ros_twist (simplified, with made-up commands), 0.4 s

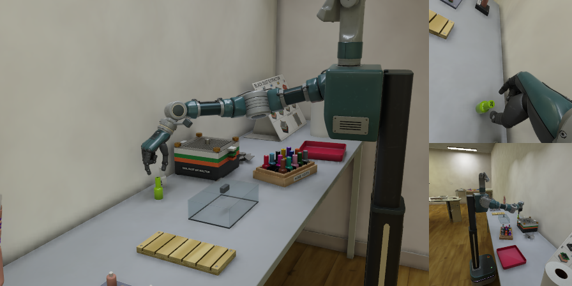R 681 142 998, -1 0 -100, 52 85 0, 27, tips 15 17 124, 15 76 126, 7 44 74, -10 41 66, -21 39 60. Base. Camera -6 1419 1488, 33 -91 -27, -94 -34 -2

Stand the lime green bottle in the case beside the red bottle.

twist: {linear: {x: -0.004, y: 0.001, z: -0.064}, angular: {x: 0.00, y: -0.02, z: -0.02}}
gripper: {position: 0.019}
thumb: {thumb_x: 0.000, thumb_y: 0.013, thumb_z: 0.000}
index: {index_x: 0.000, index_y: -0.019, index_z: 0.000}
middle: {middle_x: 0.000, middle_y: 0.000, middle_z: 0.000}
ring: {ring_x: 0.000, ring_y: 0.000, ring_z: 0.000}
little: {little_x: 0.000, little_y: 0.000, little_z: 0.000}
cmd_vel: {linear: {x: 0.000, y: 0.000}, angular: {z: 0.000}}
